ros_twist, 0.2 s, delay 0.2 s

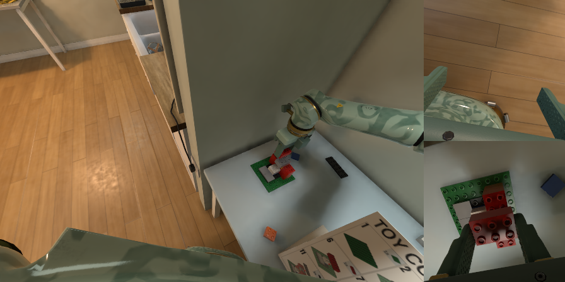R 502 -193 857, -1 -1 -100, 56 -83 0, 47. L -59 315 513, -20 30 -93, 84 55 0, 110. Base. Camera 139 12 1362, 58 10 -81, 16 -99 0

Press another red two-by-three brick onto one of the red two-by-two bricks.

right_twist: {linear: {x: 0.004, y: 0.002, z: -0.001}, angular: {x: 0.00, y: 0.00, z: 0.00}}
right_gripper: {position: 0.039}
left_twist: {linear: {x: 0.000, y: 0.000, z: 0.000}, angular: {x: 0.00, y: 0.00, z: 0.00}}
left_gripper: {position: 0.110}
cmd_vel: {linear: {x: 0.000, y: 0.000}, angular: {z: 0.00}}
